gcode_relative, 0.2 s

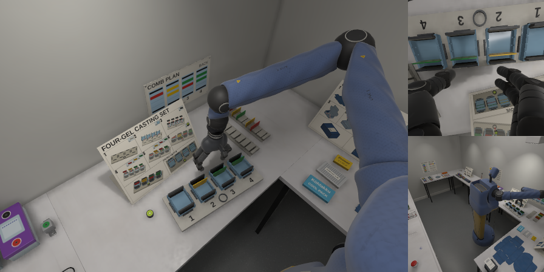R 649 -221 123, 0 1 -100, 14 99 1, 88, tips 0 -56 176, 15 54 178, -15 55 178. Base. Camera 196 169 1001, 51 -38 -77, -55 -83 5

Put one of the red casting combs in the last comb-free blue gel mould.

G91 G1 X17.3 Y-52.2 Z-0.2 A-0.2 B-0.2 C0.9 S88.4
